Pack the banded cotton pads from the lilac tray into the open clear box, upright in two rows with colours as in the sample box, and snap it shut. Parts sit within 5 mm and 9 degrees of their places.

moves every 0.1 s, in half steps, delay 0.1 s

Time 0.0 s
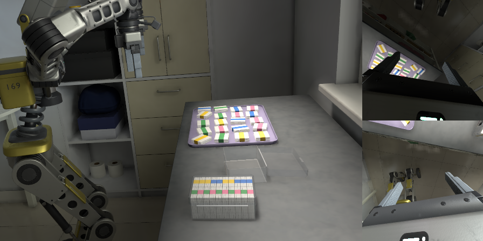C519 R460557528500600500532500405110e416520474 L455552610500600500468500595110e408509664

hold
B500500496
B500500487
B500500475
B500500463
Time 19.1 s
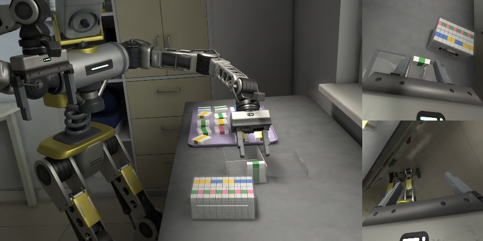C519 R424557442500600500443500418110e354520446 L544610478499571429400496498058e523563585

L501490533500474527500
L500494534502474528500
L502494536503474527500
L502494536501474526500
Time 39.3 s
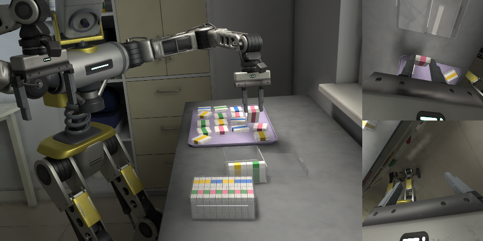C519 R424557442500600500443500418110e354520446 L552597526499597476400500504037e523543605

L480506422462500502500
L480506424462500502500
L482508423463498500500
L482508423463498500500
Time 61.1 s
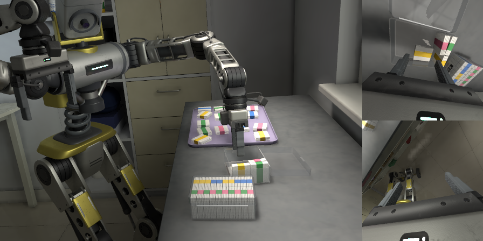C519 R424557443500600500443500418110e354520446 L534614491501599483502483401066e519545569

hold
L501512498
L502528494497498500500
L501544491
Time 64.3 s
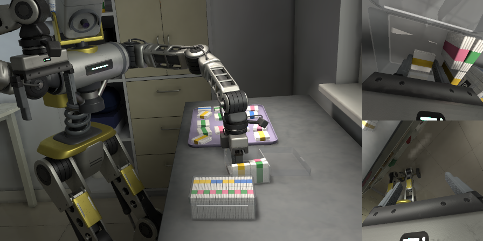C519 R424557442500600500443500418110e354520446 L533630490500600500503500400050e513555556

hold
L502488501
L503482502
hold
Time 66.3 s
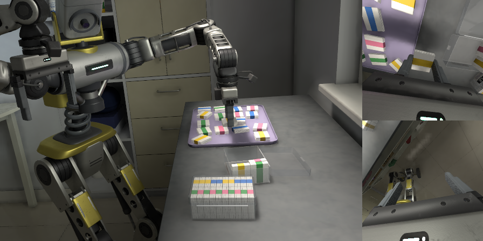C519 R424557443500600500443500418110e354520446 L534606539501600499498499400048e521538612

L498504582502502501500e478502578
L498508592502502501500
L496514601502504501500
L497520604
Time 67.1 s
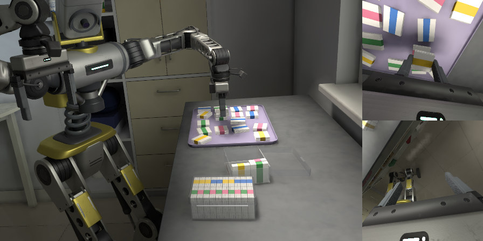C519 R424557443500600500443500418110e354520446 L532614581500600499493499400048e503549648

L497548579502502501500
L498548558501502498500
L499544532
L500536510
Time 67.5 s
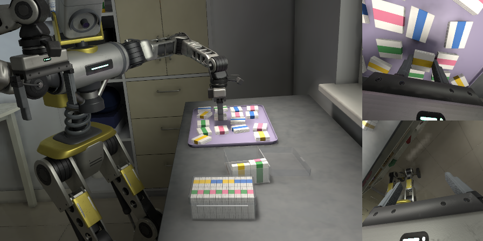C519 R424557443500600500443500418110e354520446 L532625596500600500492500400048e494553656

L502524501
L500514500
hold
hold
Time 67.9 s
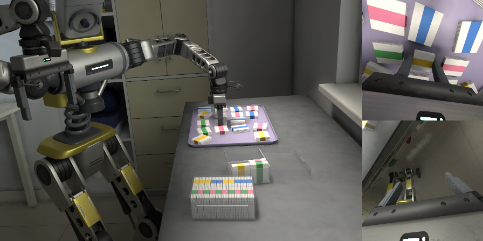C519 R424557442500600500443500418110e354520446 L532629597500600500492500400048e495553655

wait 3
L501500498
hold
L501500498
hold
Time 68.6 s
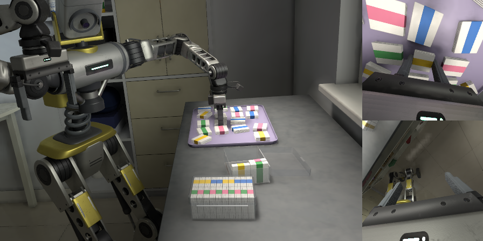C519 R424557442500600500443500418110e354520446 L532629596500600500492500400048e496553655

hold
L500500500500500500518
hold
hold
hold
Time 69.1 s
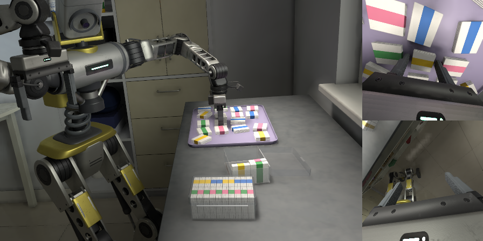C519 R424557442500600500443500418110e354520446 L532629596500600500492500400066e496553655

L500498500
L500488500
L500474500500502500500
L498458499502508504500
L498452499505514506500
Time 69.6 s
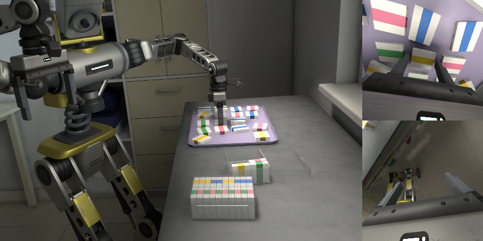C519 R424557443500600500443500418110e354520446 L532624596499600501489501401066e495553656

L500466497511522508500
L501482496515528510492
L501490496513530512500
L500490497513530512500
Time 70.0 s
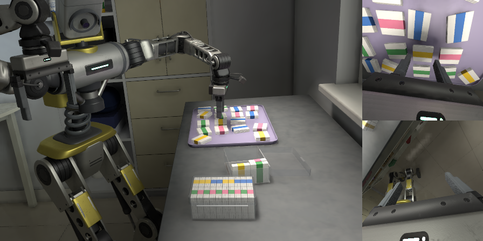C519 R424557442500600500443500418110e354520446 L532618595493599511470508405058e500551651

L500490497513532512500
L500492497513532512500
L500492497513530512500
L500492497515530510500
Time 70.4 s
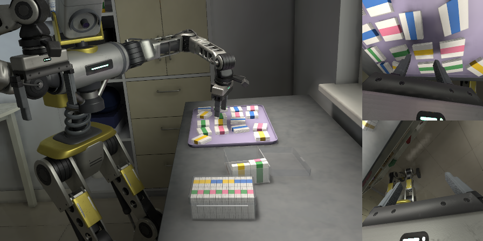C519 R424557442500600500443500418110e354520446 L532616595488597523447513416058e506549645

L500494497515532510500
L500496497515532513500
L501498496515530513500e523488468
L499498494513530512500
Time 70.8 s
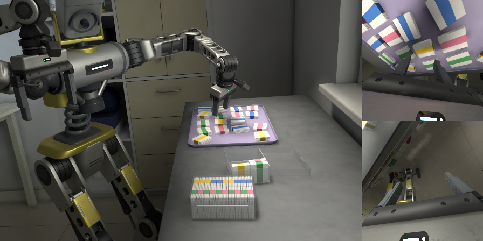C519 R424557442500600500443500418110e354520446 L532616594486592537428516433058e511547638

L498498496513532512500
L498500499513532512500
L500500497515530510500
L501500496515530510500
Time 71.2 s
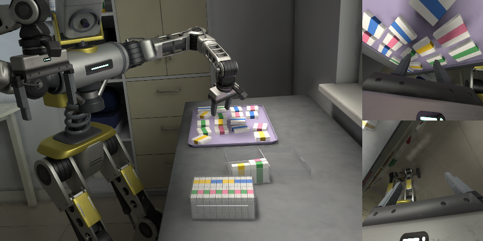C519 R424557443500600500443500418110e354520446 L531615593489586549412515454058e515546631

L500502497513532512500e515494469
L500502497513532512500
L500502497513530512500
L500504497513530512500
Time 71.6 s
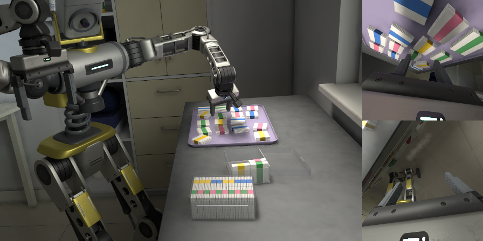C519 R424557442500600500443500418110e354520446 L531616593494580560403510478058e518545625

L501504496513530512500
L498504496515530510500
L500504497513528509500
L500502497509524509500
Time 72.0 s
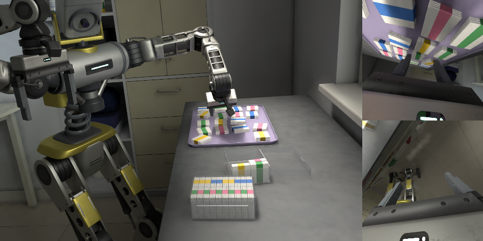C519 R424557442500600500443500418110e354520446 L531617592503573569400503501058e521545619

L500500497505516506500
hold
L500502500502502501500
hold
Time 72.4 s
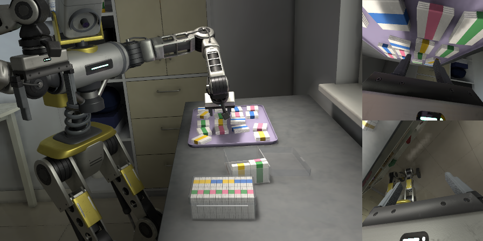C519 R424557442500600500443500418110e354520446 L531617592506571570400499509058e521546617

hold
hold
L500508500
L500518500e502500494
L500530500500498497500
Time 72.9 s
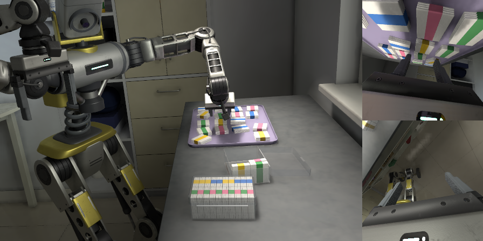C519 R424557442500600500443500418110e354520446 L531618592506571571400499509058e521546616

L501536498
L500538500
L500534500500500500494
L500522500
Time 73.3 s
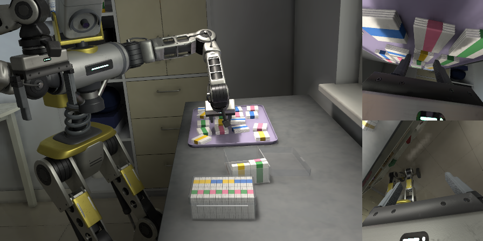C519 R424557442500600500443500418110e354520446 L531626592506571571400500508056e522549613

L501510498
L500504500
hold
L500500500
